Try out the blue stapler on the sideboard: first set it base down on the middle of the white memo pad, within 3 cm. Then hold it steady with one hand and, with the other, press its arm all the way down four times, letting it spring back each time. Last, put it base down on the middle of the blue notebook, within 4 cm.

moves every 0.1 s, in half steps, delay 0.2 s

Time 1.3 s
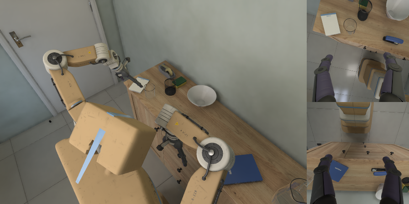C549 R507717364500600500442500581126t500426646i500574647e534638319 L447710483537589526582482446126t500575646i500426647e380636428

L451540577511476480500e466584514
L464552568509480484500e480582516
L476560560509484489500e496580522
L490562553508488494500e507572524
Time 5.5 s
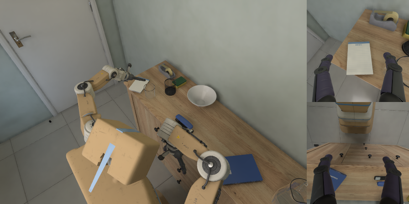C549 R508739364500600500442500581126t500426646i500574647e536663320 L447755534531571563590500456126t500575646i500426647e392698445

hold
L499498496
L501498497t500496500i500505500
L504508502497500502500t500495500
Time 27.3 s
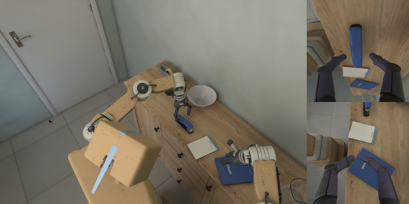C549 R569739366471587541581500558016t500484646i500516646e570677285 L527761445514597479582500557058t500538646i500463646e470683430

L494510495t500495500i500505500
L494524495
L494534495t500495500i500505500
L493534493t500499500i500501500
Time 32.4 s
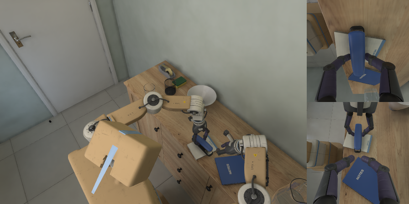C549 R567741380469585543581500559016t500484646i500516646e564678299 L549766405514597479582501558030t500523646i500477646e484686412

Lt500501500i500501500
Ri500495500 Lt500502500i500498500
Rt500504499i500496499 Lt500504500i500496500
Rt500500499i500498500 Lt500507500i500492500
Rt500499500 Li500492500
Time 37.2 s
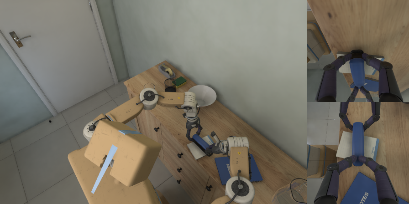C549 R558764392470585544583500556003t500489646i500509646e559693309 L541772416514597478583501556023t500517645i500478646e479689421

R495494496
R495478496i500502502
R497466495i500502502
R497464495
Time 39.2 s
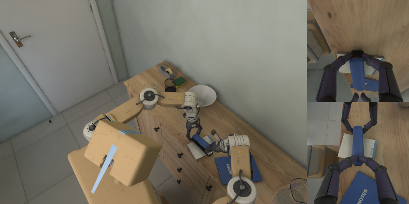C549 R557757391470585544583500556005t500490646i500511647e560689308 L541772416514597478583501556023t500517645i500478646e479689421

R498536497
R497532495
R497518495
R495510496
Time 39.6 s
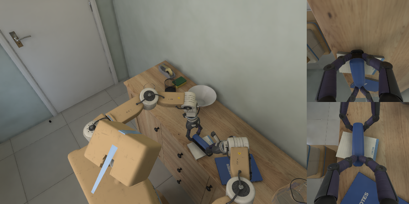C549 R558764392470585544583500556003t500490646i500509646e559693309 L541772416514597478583501556023t500517645i500478646e479689421

R495496496i500501501
R495480496
R496466498
R497462495
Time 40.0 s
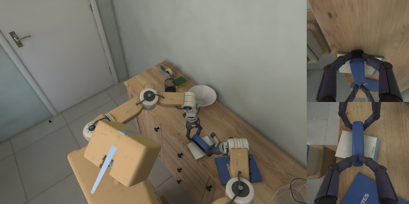C549 R557763392470585544583500556003t500490646i500510646e560692309 L541772416514597478583501556023t500517645i500478646e479689421

R497474495i500501500
R498492497
R498516497
R497532495
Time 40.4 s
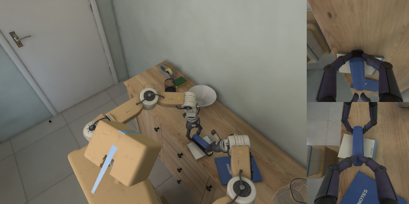C549 R557757392470585544583500556004t500490646i500510647e560689308 L541772416514597478583501556023t500517645i500478646e479689421

R497534495
R498530497
R496518498i500500501
hold
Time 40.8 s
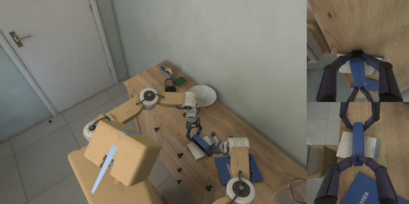C549 R558764391470585544583500556003t500490646i500510646e559693309 L541772416514597478583501556023t500517645i500478646e479689421

hold
R493502497
R493492497
R493476497i500501502
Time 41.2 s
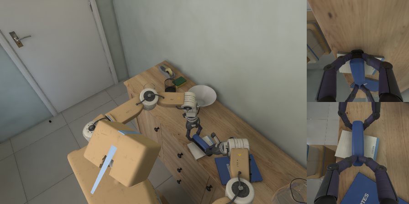C549 R558764391470585544583500556003t500489646i500509646e559693309 L541772416514597478583501556023t500517645i500478646e479689421

R495462496t500494500i500508502
R497466495t500482500i500522501
R496476498t500476500i500533499 Lt500489496i500518494
R492488506501500502500i500521499 Lt500496499i500506498
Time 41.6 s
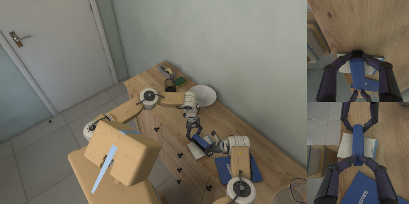C549 R557758391470585544583500556018t500482646i500517648e560690308 L541772416514597478583501556023t500517645i500478646e479689421

R486494512504500502500i500508499 L494494499t500501500i500499500
R479496522507500503500i500499499 L491484504t500503500i500497500
R469496533508500504500 L487470509t500505500i500495500
R467498537509498506500e476510529 L479448522504504502500t500514500i500489500
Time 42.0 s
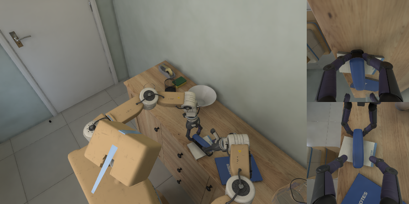C549 R555757395469583546583500556055t500465646i500536647e558690310 L541771416514597478583501556027t500520646i500476646e478689422

R470498535509498506500e476508526 L472432529509514506500i500490500
R480498524507500503500 L469432529518526509500t500508500i500496500
R488498511 L468440527525538512500t500502500
R496498501503500501500 L468450524531544513500
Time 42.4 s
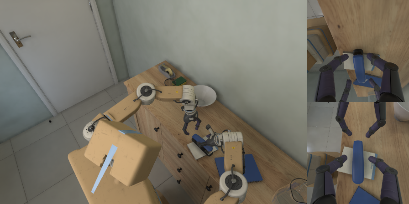C549 R549757403465580550582500557054t500464646i500535646e554691315 L536759423509598484588500547049t500533646i500467646e477679422

L469454521532542512500
L474464515527534508500
L480476509518524505500
L488488503509512503500
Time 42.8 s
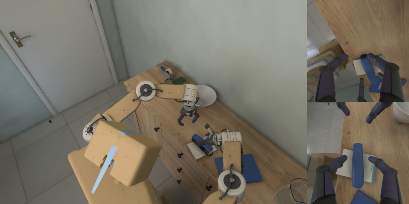C549 R549757403465579550582500557054t500464646i500535646e554692315 L530749428499600505598500519049t500533646i500468646e477669416

hold
L496498498
R497496495 L496498498500500500500
hold
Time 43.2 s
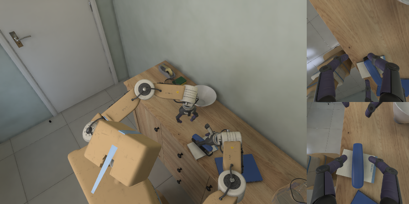C549 R549757403465579551582500557054t500464646i500535646e554692315 L529748429498600509599501513049t500533646i500468646e477667416

hold
R498510497t500505500i500495500
R498524497500498500500
R495534496500496500500i500495500
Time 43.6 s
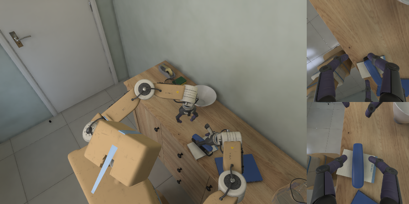C549 R549758403465579551582500557052t500465646i500535646e554692315 L529748429498600509599500513049t500533646i500468646e476667416

R497538495500496500500t500503499i500496499
R497526495t500509498i500488498
R497510495t500501500i500499500
Rt500498501i500502501
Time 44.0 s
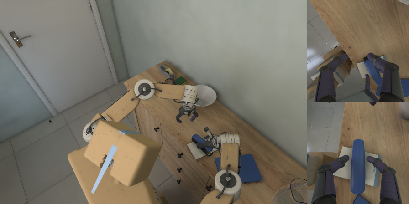C549 R549765404464579549580500559039t500472645i500527646e552697317 L529748429498600509599500513049t500533646i500468646e477667416

R497500495i500504501
hold
Rt500505500i500496500
R497496495
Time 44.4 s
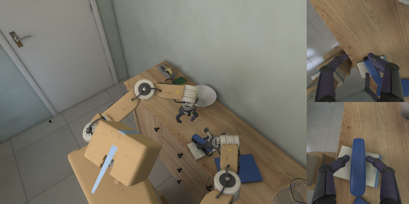C549 R549766404464579550581500559042t500470646i500529646e551697317 L529748429498600509599500513049t500533646i500468646e477667416

Rt500506500i500495500
Rt500505500i500499500
Rt500506500i500501500
Rt500506498i500491498
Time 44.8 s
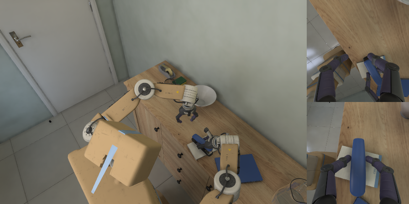C549 R549766404464579550581500559033t500477647i500526647e551697317 L529748429498600509599500513049t500533646i500468646e477667416

Rt500511496i500481494
Rt500515493i500473490
R497494495
R497474495t500517494
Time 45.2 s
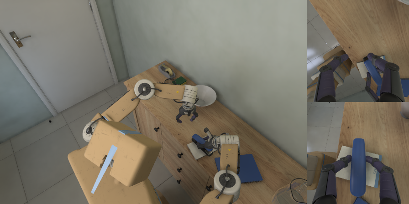C549 R549766404464579549581500559030t500478646i500524646e551697317 L529748429498600509599500513049t500533646i500468646e477667416

R497454495i500475491
R498460494t500516494
R497476495
R497488495
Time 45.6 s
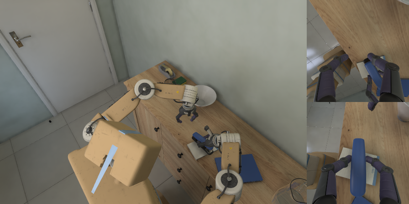C549 R549759403464579550581500559029t500478646i500525646e553694316 L529748429498600509599500513049t500533646i500468646e476667416

R497494495
hold
hold
R509496484500504500500
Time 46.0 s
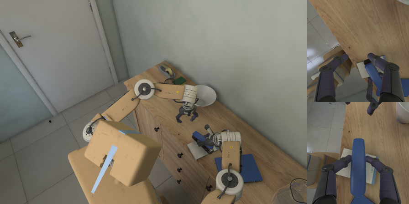C549 R549759404464579550581500559029t500478646i500524646e552693316 L529748429498600509599500513049t500533646i500468646e476667416

R524498471500510500500 L497498495500502500500t500506500i500494500
R545498452500520500500 L500500490504508499500t500518500i500482500
R564496437500530500500e561510419 L506502484510516500500t500529500i500471500
R575496429501534502500e557508413 L514504474516528501500t500526500i500471500
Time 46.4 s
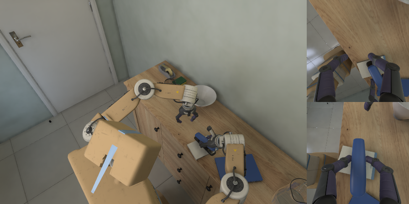C549 R555759399468579552585500552029t500478646i500524646e559694309 L529749429499600510599500511062t500540646i500462647e476667416

R578496427501534502500 L520510465522538500500
R578496427500534500500 L522512461524544496500t500509499
R580496429500534500500 L522514458525548495500
R578500430500534500500 L521514459526548492500
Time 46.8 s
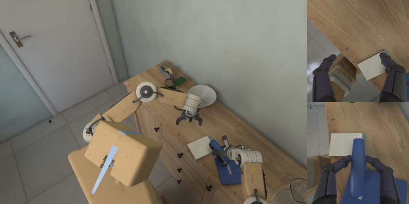C549 R573759384483579559596500528029t500478646i500524646e570696289 L534751423503597524599500484116t500566646i500434647e479666410

R570502435498532501500 L520514462524548489500t500499500
R555514450498526501500 L520514462523548487500t500499500
R536526468500518500500 L520514462521548485500
R518524483e500510490 L520514465520548484500
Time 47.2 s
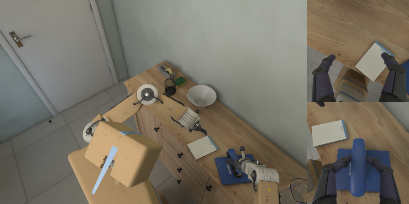C549 R589761370496579561600501505029t500478646i500524646e574699276 L540754414521590538587500450118t500568646i500433647e481665406

R501518494 L518514466518548483500
L518516466516548481500e501520516
L521520466515548480500
L518532470513542479500
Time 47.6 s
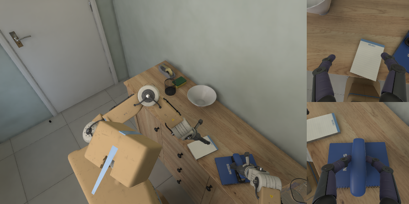C549 R592766368499579561600500501029t500478646i500524646e574701274 L545758407546580538563501422119t500568646i500433647e482666406

L513544477509534482500e505550528
L507550485504522488500e502562535
L499548496501510494500e503564529
R497496499 L497530499501504497500e499546523
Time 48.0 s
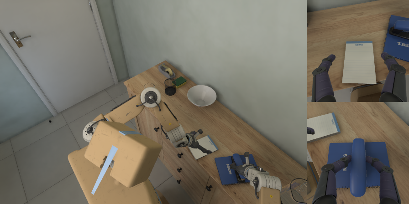C549 R592766368499579561600500502029t500478646i500524646e574701274 L550767401564571529541501409119t500568646i500433647e483676411

L497510499e497528517
Le497512509
hold
hold
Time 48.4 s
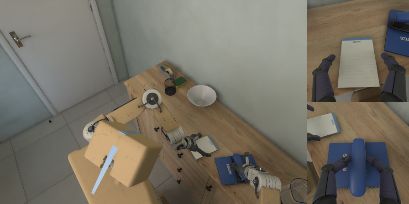C549 R592766368499579561600500502029t500478646i500524646e574701274 L550771401565570529540501408119t500568646i500433647e482682414

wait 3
R497496502 L498498501
L499498503
R497496502
hold
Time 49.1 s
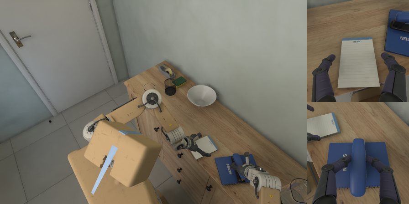C549 R592766368499579561600500502029t500478646i500524646e574701274 L550771401565571529540501408119t500568646i500433647e482682415

hold
hold
Rt500508497i500487496 L496508501t500497501i500504501
Rt500499500i500499500 L496518501t500492502i500511502
Rt500498500i500502500 L497526499t500496501i500505501e500534507
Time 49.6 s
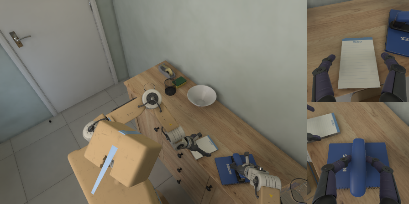C549 R592766369499579561600500502030t500478646i500524646e574701274 L550771401565571528540501408118t500568646i500433647e482683415

Rt500497500i500504500 L497526499t500502499i500497499e495540511
R496498501t500489500i500510500 L497516499t500504499e500526510
Rt500486500i500513500
Rt500490500i500508500 Lt500502500
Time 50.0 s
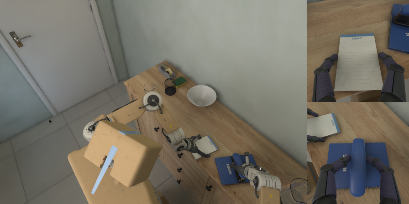C549 R592765369499579561600500502036t500474646i500528646e574701274 L550777401565570529540501408111t500565646i500437647e482689416

hold
Lt500494500i500504500
Lt500495500
Lt500495500i500505500
Lt500496500i500505500
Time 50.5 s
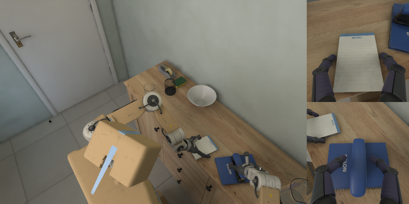C549 R592766369499579561600500502058t500463646i500537646e574701274 L550777401565570528540500408113t500565646i500435646e482689416

Li500506500
Lt500496500i500506500
Lt500501500i500502500
L496500501t500494502i500511502
Lt500487502i500521502
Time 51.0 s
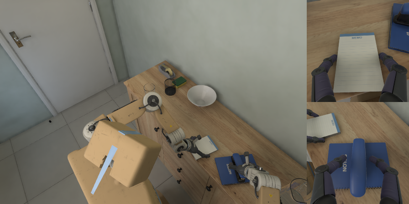C549 R592766369499579561600500502058t500463646i500537646e574701274 L550777401565570528540500408105t500562645i500440646e482689416

Lt500481502i500529501
R497494499 L497500499
R496482498 L497492499t500480501i500528499
R495462496 L497480499
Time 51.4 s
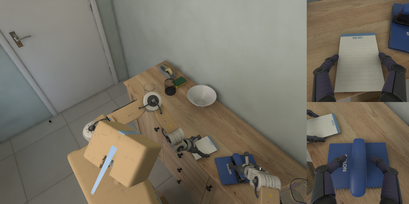C549 R591765369499579561600500502058t500463646i500537646e574701274 L550777401565570529540500408099t500560646i500444647e482689416

R491436494 L497464499
R489422491 L496456501
R490432492 L497464499
R492456496 L497482499
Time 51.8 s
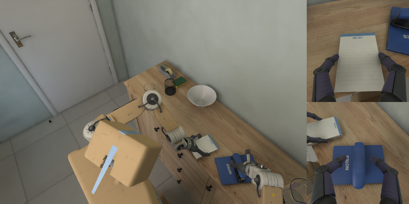C549 R591754367499579562600500501058t500463646i500537646e575695272 L550771401565570528540500408099t500560646i500444647e481685417

R496478498 L497492499
R497492499
L497496499
hold
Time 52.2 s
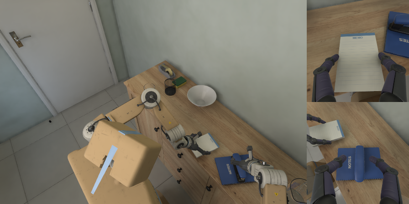C549 R590748367499579561600500502058t500463646i500537646e575693272 L550769401565571528540501408099t500560646i500444647e481684417

R494496499 L495496503
R489492495 L489492512500498500500
R482488488500496500500 L479484526500496500500
R469480480500490500500 L465474548500494500500
R456474472500486500500e503506479 L453466569500490500500
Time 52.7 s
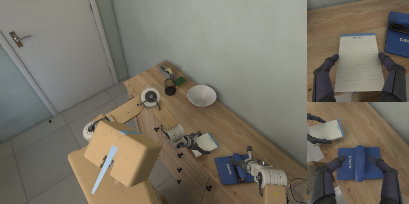C549 R588747366498579561600500503058t500463646i500537646e575692270 L548768404564571529541501409099t500560646i500444647e479682419

R450470466500484500500e502508474 L445464579500490500500
R447470466500482500500e500506476 L443462583500490500500
R447470466500482500500e500506478 L444462584500488500500
R449470465498482501500e500508486 L444462584500488500500
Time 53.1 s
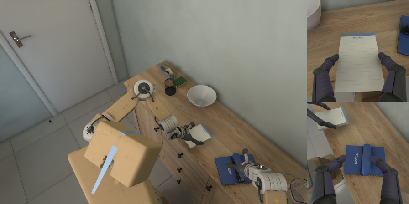C549 R580742359493579561599500512058t500463646i500537646e575693263 L538762418563571533546501411099t500560646i500444647e467676431

R454474468498484501500e501512494 L442462586500488500500
R461478476498486501500e501512497 L443460583500488500500e411498547
R474486484e500510500 L444460584500488500500e406506543
R488492493 L444462584500488500500
